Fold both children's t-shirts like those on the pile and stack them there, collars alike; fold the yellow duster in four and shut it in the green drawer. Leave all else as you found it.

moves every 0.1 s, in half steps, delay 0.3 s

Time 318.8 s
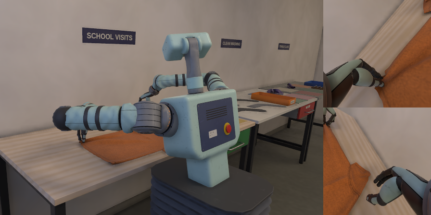C513 R480598653500600500409500542032t513517605i518562605m504562605e575546637 L407625584500600500569500428000t512467606i518457606m504457606e419570493

R424560504500494502500e416542494
R426558503500494502500
R428556503502494502500
R444550503
R468536501502498502500
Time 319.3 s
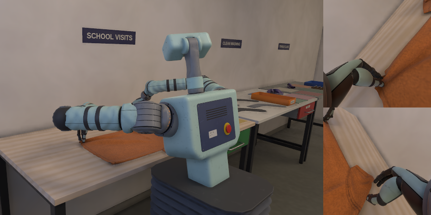C513 R464611654501600499407501538032t513517605i518562605m504562605e556555636 L407626584500600500569500428000t512467606i518457606m504457606e419570493

R486526500
R492522498
R496522498
R498518498
R500516498
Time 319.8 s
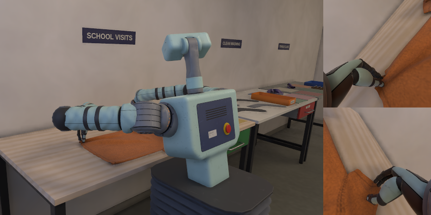C513 R453622655500600499406500535032t513517605i518562605m504562605e546564633 L407626584500600500569500428000t512467606i518457606m504457606e419570493

R502516498
R504510498
hold
R502502498
hold
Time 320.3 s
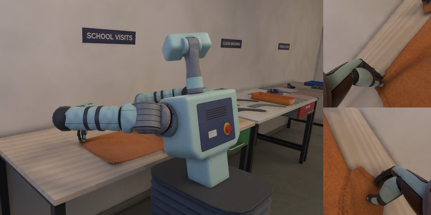C513 R452628655500600499406500535032t513517605i518562605m504561605e545567632 L407626584500600500569500428000t512467606i518457606m504457606e419570493

hold
R504502498t500505500i500495500m500496500
R506502496
R508502496t500505500m500496500
R508502496t500505500i500495500m500496500
R508502496t500505500i500495500m500496500
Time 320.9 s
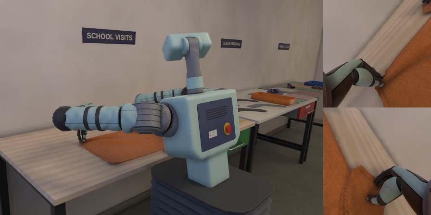C513 R452628655500600500406500535029t513518605i518560605m504560605e545567632 L407626584500600500569500428000t512467606i518457606m504457606e419570493

R508502496i500495500m500496500
R508502496t500504500i500495500m500496500
R508502496t500505500i500495500m500496500
R508502496t500505500i500495500m500496500
R508502496t500505500i500495500m500496500
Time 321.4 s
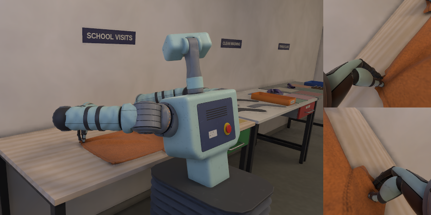C513 R454628654500600500406500535018t512524605i518554605m504554605e546566633 L407626584500600500569500428000t512467606i518457606m504457606e419570493

R508502496t501505500i500494500m500496501
R508502496t500505500i500494500m500496501
Rt500506500i500493499m500495500
Rt501506499i500492498m500494499
Rt501508500m500494500
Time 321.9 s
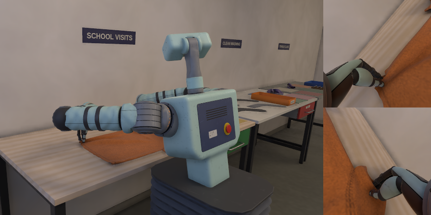C513 R455628654499600500406500535006t512529605i518548606m504549605e548566633 L407626584500600500569500428000t512467606i518457606m504457606e419570493

Rt501503499i499497499m500494499
Rt501507498i499496499m500498499
Rt502514495i499491497m500495497
R504502500500502500500t503520493i498487495m500494497 L502496500
R504496504502504502500t503523491i498485494m501492496 L500492502502500502500
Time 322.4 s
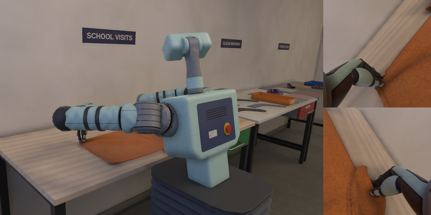C513 R455628653499600500406500535001t512531606i518544606m503544607e548566633 L407626584500600500569500428000t512467606i518457606m504457606e419570493

R504490506502504502500 L498490504504500502500
R502486504502506502500 L500490502504500502500
R500484506504508506500 L498492504504500504500
R496488512506510510500 L492492510506500506500
R494492518506514512500e492500496 L490494514506498506500
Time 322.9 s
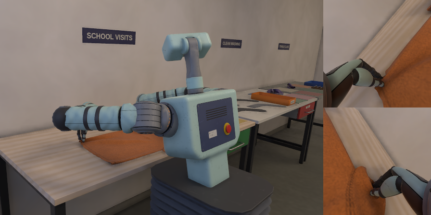C513 R455627654499600500407499537000t511531606i517543606m504544606e549565634 L407625585499600501569502428000t512467606i518457606m504457606e419570493

R492496520506516512500 L488494516508498506500
R492494520508516512500 L488494514508498508500
R492496520508516514500 L488496514508498508500
R494494516506512512500 L490496512506498506500
R498496508
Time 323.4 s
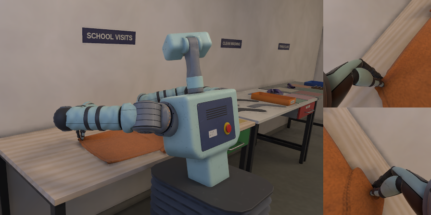C513 R453625660489599506414488549000t511531606i517542606m504544606e549565633 L404623588494600507570510429000t512467606i518457606m504457606e420571494

L502496500
hold
hold
hold
hold
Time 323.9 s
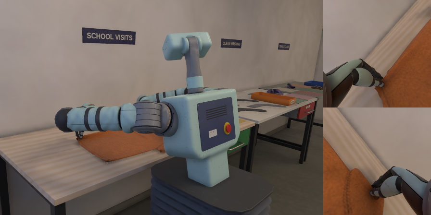C513 R451625663484598510418481554000t511531606i517542606m504544606e549566633 L402623591490599510570514430000t512467606i518457606m504457606e420572495

R504496498 L500498498
hold
L500496500
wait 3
L500504498498500498500
L498508500494500494500t502483494i499510496m500504497
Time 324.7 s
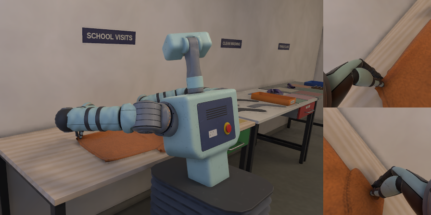C513 R451624663484598511418481554000t511531606i517542606m504544606e549566633 L401623591490599510570514430000t512467606i518457606m504457606e420572496

L496510502490500492500t501496498i500500499m500497499
L496508504492500492500i500501499m500501499
L496502504494500494500t501503498i500495499m500495499
L498498502t501510498i500489499m500489499
L498498502498500498500t501517497i500482498m500483499
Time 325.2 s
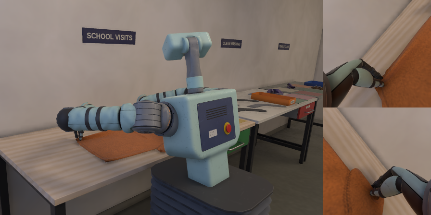C513 R451624663484598511418481554000t511531606i517542606m504544606e549566633 L401626591495600505571507430000t512467606i518456606m504455606e421572498

L496496504t500515499i500484499
L496496504498500498500t500508500i500492500m500493500
L498498504t500502501i500499501m500498501
L498498504498500498500m500500501
L496494502498500498500
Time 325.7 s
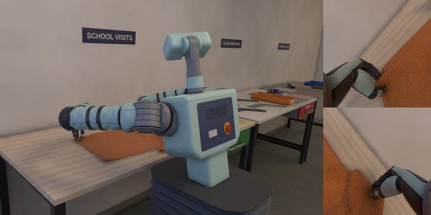C513 R451624663484598511418481554000t511531606i517542606m504544606e549566633 L399626593498600502571503429030t513482603i518438604m504440604e421572501

L494478502
L494464504
L492458506
L492460504
L496474502
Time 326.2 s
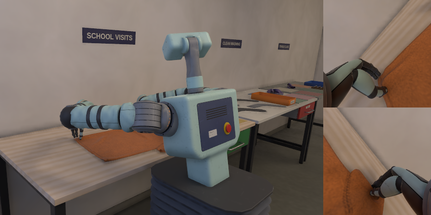C513 R451625663484598511418481554000t511531606i517542606m504544606e549566633 L398624594500600501571501429031t513482604i518439605m504439605e422571503

hold
L502496498
hold
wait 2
L504510498i500499500m500501500
L508522496t500495500i500502500m500502500
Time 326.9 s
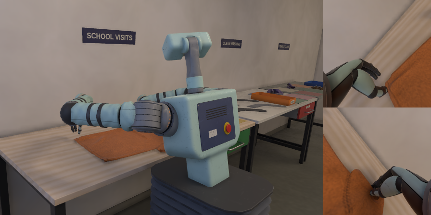C513 R451625663484598511418481554000t511531606i517542606m504544606e549566633 L396618595500600501571501429031t513482604i518439605m504439605e422568504

L508526496498500500500t500499500i500501500m500503500e504510508
L508524498t500497500m500502500e504508510
L506520498t500492498i500505499m500504499
L504518498t499500500i500499500m500501500
L502516498t500495499i500503500m500502499
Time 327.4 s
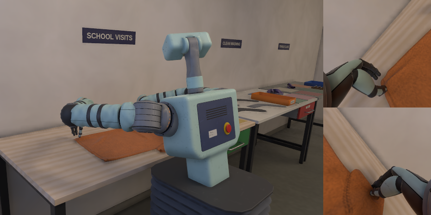C513 R451625663484598511418481554000t511531606i517542606m504544606e549566634 L397624595500600500571500429027t513480604i518440605m504441605e422569504

L502514498t500504501i500500501m500499500
L502506498
L502500498
R502498498 Lt500503501m500498501
Li500499500
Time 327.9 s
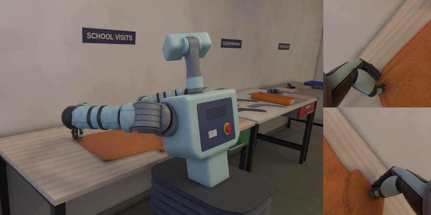C513 R451624663484598511418480554000t511531606i517542606m504544606e549566634 L398628595500600500571500429022t513477604i518442605m504443605e423572505

Lt500499501i500503500m500501501
Lt500496500i500505500m500504500
L502502496t500495500m500504500
L504502494t500494500i500506500m500505500
Li500506500m500504500
L502502496t500495500i500506500m500504500
L502502496t500494499i500506499m500505500
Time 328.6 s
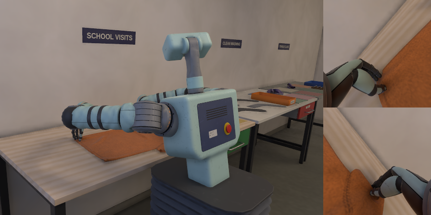C513 R452625663484598511418480554000t511531606i517542606m504544606e549566634 L398628595500600500571500429018t513477605i518446605m504446605e423572505

L502502494t500494499i500506499
L504502494t500494500i500506500m500505501
Lt500495500m500504500
Lt500495500i500506499m500505500
Lt500492500i500507498m500506500
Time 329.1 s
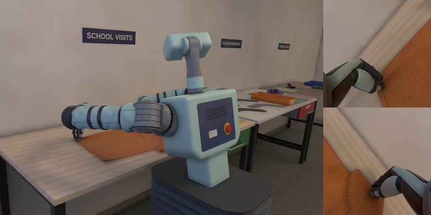C513 R452625663484598511418480554000t511531606i517542606m504544606e549566634 L398628594500600500571500429005t513470605i518453605m504452605e422572504

Lt500497499
Lt500492498i499506498m500503499
L502504496t501483495i498511496m500506497
Lt502476492i498514494m500508496
L502502496t502474491i498515493
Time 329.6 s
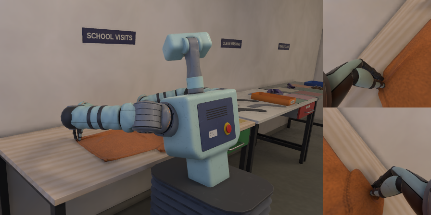C513 R452625663484598511418480554000t511531606i517542606m504544606e549566634 L399627594499600500571500429000t512470606i519457606m504457607e422572504

L502498496500500498500
L502490496
L502486496i500517493
L502482496
hold
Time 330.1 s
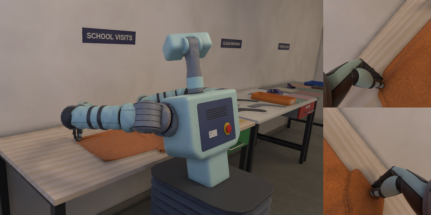C513 R451625663484598511418481554000t511531606i517542606m504544606e549566634 L399627594501600500571500429000t511468606i516456606m502457607e422571503

hold
hold
hold
R506470492502506502500 L504484496504500504500
R512442486504512504500 L506470492508500508500
R522436476504512504500 L512466486508500508500
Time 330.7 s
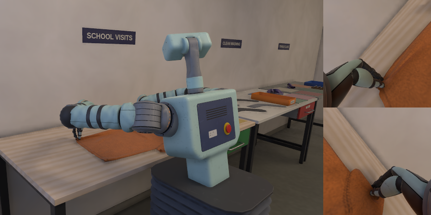C513 R451624663484598511418480554000t511531606i517542606m504544606e549566634 L399625594500600500571500429000t511468606i517457606m502458606e422570503

R531442467504512504500 L516470482508500508500m502508496
R539448457504512504500 L518474480508500508500
R545456451504510504500e534474507 L522478476508500506500
R551466443502510504500e532476505 L525482472508500506500
R555474437502512504500 L527484471508500508500
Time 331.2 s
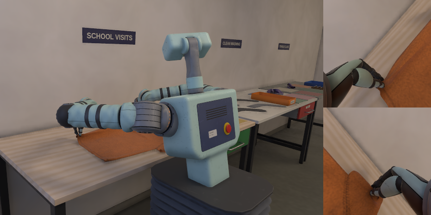C513 R456612658481597515424476560000t511531606i517542605m504544606e555560636 L401619592494600506571508430000t511468606i517457606m502458606e420568498

R559484435504512502500 L529490469508500508500
R561496435504512502500 L529496469508500508500
R559508435502512502500 L529500471508500508500
R557516435502512502500e508506502 L529504473508500506500
R553526439504512502500 L527508473508500506500e498510482
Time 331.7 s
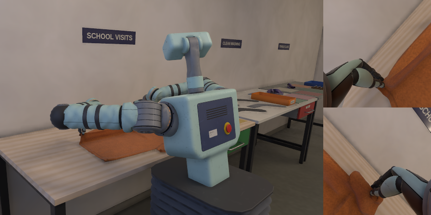C513 R472603641478595522433469568000t511531606i517542605m504544606e568555638 L408615584485598515569521431000t512468606i518457606m504457607e418568486

R547536447504512500500 L523512474508500508500e500510484
R539544455504510500500 L520518478506500508500
R533552463504510502500 L516520484506500508500
R525556474504512502500 L512524488508500508500
R514554484504512502500 L508522492508500508500
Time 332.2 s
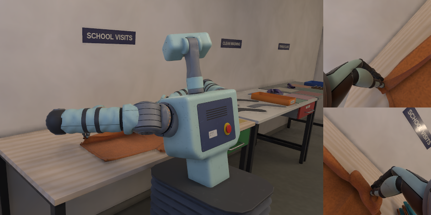C513 R485609627478594528442465573000t511531606i517542605m504544606e569558638 L414617577479595522568530433000t512468606i518458606m504457607e418570481

R506532490 L504514496
hold
R502498498
L502496498
hold
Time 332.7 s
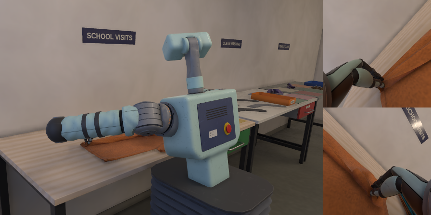C513 R490623621479592533449461577000t511531606i517542605m504544606e565571637 L417623575473592527565539435000t512468606i518458606m504458607e419576478

R496498504 L496498504
R492500510 L492500510
R490500512e492492500 L490500512
R490498512 L488500512
R490498512 L490500512502500500500
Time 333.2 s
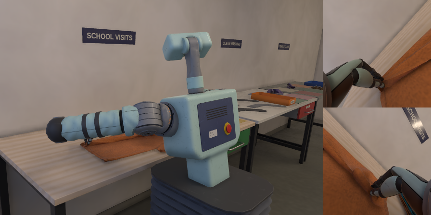C513 R489623622479592533449461577000t511531606i517542605m504544606e565571637 L416623576473592527565539435000t512468606i518458606m504458607e419576479

R490498510 L490498510
R494498504 L496498506
hold
hold
hold
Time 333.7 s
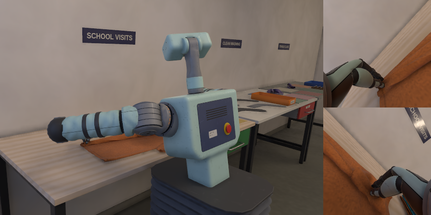C513 R486624625479592533449461577000t511531606i517542605m504544606e564569637 L413624579473592528565539435000t512468606i518458606m504458607e419577481

hold
R496478506498496500500 L498488500496500498500
R488460514496494498500 L496478502494500496500
R488454514496492498500 L496476504494500494500
R488454514496492498500 L498476504494500494500
R488454516496492498500e510460500 L498474504494500496500e498476512
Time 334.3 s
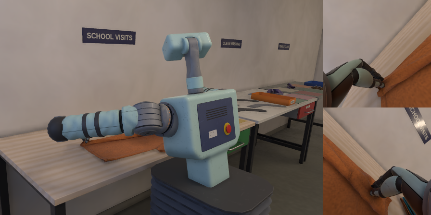C513 R485621626478593531447462576000t511531606i517542605m504544606e564568637 L412623579474593526566537434000t512468606i518458606m504458607e419576481

R488458516496490498500 L496474506494500496500
R482464522496492496500 L492476508494500494500
R475472528494492496500 L490480512494500494500
R473472529494492496500 L488480516494500494500
R475474530494492494500 L488478516494500494500
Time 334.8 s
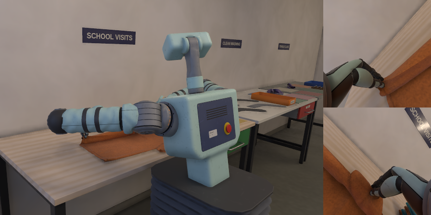C513 R480609632479594525440467573000t511531606i517542605m504544606e568556638 L411616581479596520568529432000t512468606i518458606m504458607e418569484

R475474530494490494500 L488478514494500494500
R473474529494490496500 L488480512494500494500
R473484529494492496500 L488484512494500496500
R475494528496494496500 L488490514496500496500
R475498528496494498500e480498498 L488494514496500496500
